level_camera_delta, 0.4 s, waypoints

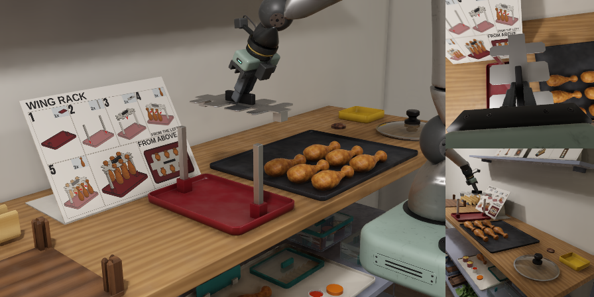R 35 259 1303, -35 86 36, 72 0 70, 14. Camera 514, -1 29 96, 100 3 0

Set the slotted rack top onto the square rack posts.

R453507450500496501486
